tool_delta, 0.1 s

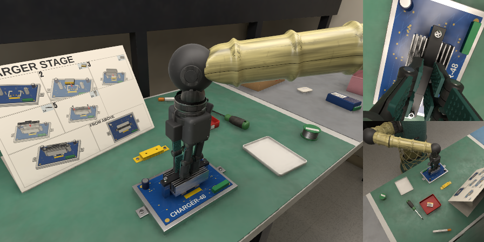R 21 359 406, -1 100 0, 59 1 -81, 13. Base. Camera 440, 1 51 86, 100 -3 0

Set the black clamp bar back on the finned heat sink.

R500500502500500500540 B500500500
